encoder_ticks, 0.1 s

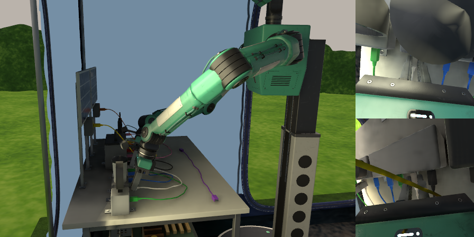R joints 42 -12 -44 45 34 -52 28, 696 170 49, 30 48 -83, 17 -88 -45, 13. L joints 77 47 -120 81 -118 38 -115, 656 392 51, 35 5 -94, 16 -99 1, 13. Torso joints 802. Base. Camera 519 1385 509, -2 -98 -20, -100 2 2
2524,1914,1548,2557,2438,1458,2368,13,2926,2588,681,2969,703,2476,735,13,802,0,0,2048

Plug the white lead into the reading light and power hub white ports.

2518,1918,1546,2570,2433,1457,2373,0,2926,2591,681,2974,693,2476,742,0,802,0,0,2048
